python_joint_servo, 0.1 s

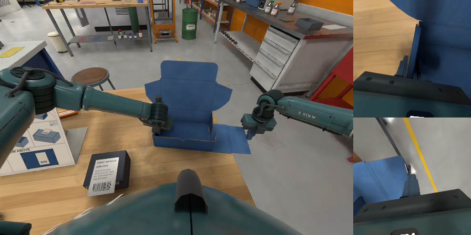R joints 72 48 -93 83 -101 74 -141, 500 -291 10, -1 -2 -100, -3 -100 2, 0. L joints 85 24 -116 96 -130 68 -97, 521 119 23, 47 15 -87, -5 -98 -20, 23. Torso joints 422. Base. Head 4 47. Camera 106 5 530, 68 5 -73, 7 -100 0
right.servo_j([1.261, 0.830, -1.617, 1.448, -1.761, 1.291, -2.456])
right.gripper.move(0.000)
left.servo_j([1.485, 0.420, -2.027, 1.678, -2.270, 1.185, -1.689])
left.gripper.move(0.023)
torso.move(0.422)
base.move(0.000, 0.000, 0.000)
head.move(0.070, 0.819)

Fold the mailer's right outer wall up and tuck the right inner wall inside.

right.servo_j([1.274, 0.822, -1.612, 1.459, -1.756, 1.310, -2.441])
left.servo_j([1.461, 0.419, -2.048, 1.665, -2.327, 1.173, -1.656])
left.gripper.move(0.022)
torso.move(0.421)
